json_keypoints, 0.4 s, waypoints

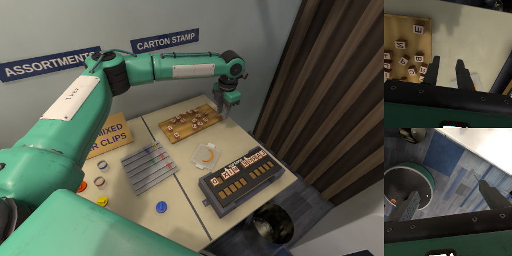R 346 -531 307, 0 0 -100, 0 -100 0, 110. L 670 106 100, -1 0 -100, -64 -77 1, 30. Base. Head 22 45. Camera 129 28 554, 65 26 -71, 37 -93 0
{"right": {"points": [346.2, -531.2, 426.9, 345.8, -465.9, 307.0, 345.9, -595.9, 306.7]}, "left": {"points": [671.4, 106.6, 219.5, 653.7, 87.1, 99.8, 685.8, 125.6, 99.3]}, "base": [0.0, 0.0, 0.000], "head": [0.377, 0.792]}

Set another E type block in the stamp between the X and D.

{"right": {"points": [346.3, -531.2, 426.8, 346.2, -466.0, 306.9, 346.2, -596.0, 306.7]}, "left": {"points": [740.0, 137.9, 172.3, 722.8, 119.1, 52.4, 755.3, 157.2, 52.3]}, "base": [0.2, 0.0, 0.000], "head": [0.374, 0.792]}
